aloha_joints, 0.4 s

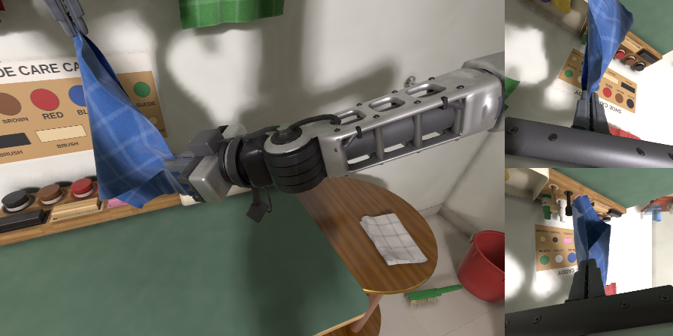R joints 108 33 -114 123 12 -32 83, 462 53 1038, 58 74 -34, -81 55 -20, 2. L joints 147 27 -116 96 98 -80 -92, 504 143 1230, 65 18 -74, -41 90 -13, 2. Torso joints 380. Base. Head -10 37. Camera 125 -15 1267, 79 -14 -60, -17 -99 0
[2.572, 0.467, -2.020, 1.668, 1.717, -1.404, -1.610, 0.02, 1.882, 0.578, -1.993, 2.140, 0.201, -0.551, 1.454, 0.02, 0.380, 0.000, 0.000, 0.000, -0.173, 0.645]

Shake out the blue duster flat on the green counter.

[2.550, 0.521, -1.977, 1.639, 1.805, -1.404, -1.507, 0.03, 2.207, 0.571, -2.174, 2.212, 0.477, -0.475, 1.301, 0.03, 0.379, 0.000, 0.000, 0.000, -0.173, 0.643]
